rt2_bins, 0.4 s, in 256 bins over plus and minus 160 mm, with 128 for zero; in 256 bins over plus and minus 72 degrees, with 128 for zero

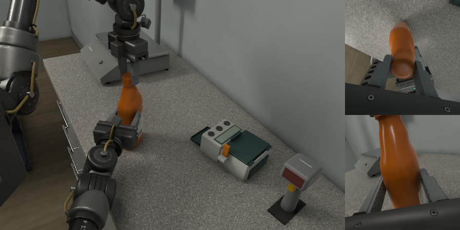R 295 429 135, -8 100 0, 100 8 0, 57. L 295 458 246, 1 0 -100, 89 -47 1, 38. Camera 580 -203 668, -18 77 -61, 96 27 5

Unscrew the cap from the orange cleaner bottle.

0 128 128 128 128 128 128 140 128 128 128 128 128 156 184
